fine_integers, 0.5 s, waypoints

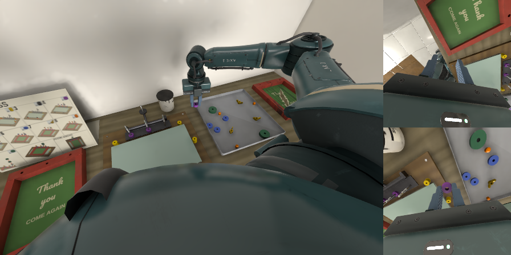R 472 -288 951, 0 -1 -100, -39 -92 1, 23. L 317 351 1044, -1 1 -100, 71 -71 -1, 45. Base. Head -31 53. Camera 93 -38 1364, 52 -31 -80, -51 -86 0
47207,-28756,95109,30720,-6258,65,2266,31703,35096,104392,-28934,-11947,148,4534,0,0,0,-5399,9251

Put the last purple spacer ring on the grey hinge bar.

52588,-13300,95515,31322,-2297,79,0,31710,35107,104369,-28940,-11949,157,4534,4,5,1,-5392,9249
